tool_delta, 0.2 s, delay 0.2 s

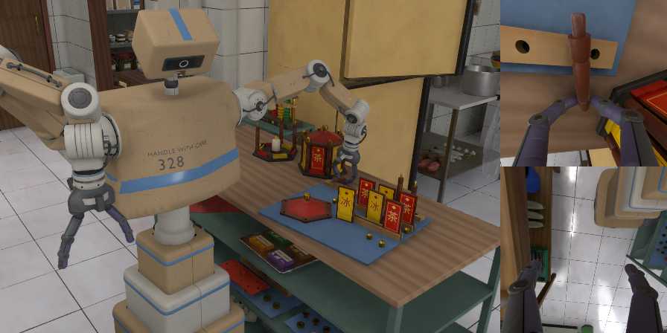R -307 547 872, 0 100 0, 74 0 67, 126, tips 0 -74 146, 0 74 147. L 369 772 1751, -7 97 22, -78 -19 59, 19, tips 0 19 146, 0 -17 146. Base. Camera 790, 0 38 92, 100 -1 0

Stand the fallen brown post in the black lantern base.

R500500500500500500500 L499501500500500500481t500490497i500513496 B500500500
